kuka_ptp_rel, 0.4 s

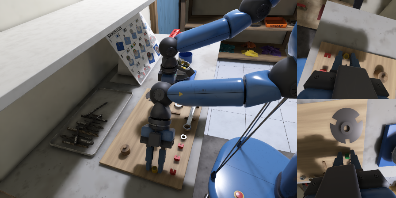R joints -40 30 48 0 -78 23, 478 117 35, 0 0 -100, 30 -95 0, 26. L joints 19 -3 85 -36 -82 92, 356 447 28, -16 55 -82, 96 27 0, 27. Torso joints 710. Base. Camera 164 693 544, 47 -62 -62, -84 -54 -9

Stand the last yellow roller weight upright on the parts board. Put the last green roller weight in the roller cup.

R: PTP_REL {A1 0.00, A2 0.06, A3 -0.13, A4 0.00, A5 0.10, A6 -0.01}
R: GRIP(11.3)
L: PTP_REL {A1 0.10, A2 -0.08, A3 0.02, A4 -0.02, A5 0.10, A6 -0.06}
L: GRIP(15.9)
